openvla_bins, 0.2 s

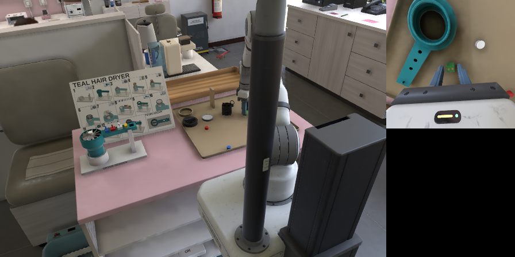R 260 -91 1430, 6 83 55, -47 51 -72, 34. Base. Camera 771, -6 -83 -56

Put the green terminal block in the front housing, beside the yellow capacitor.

128 128 128 128 128 128 0 128 128 128
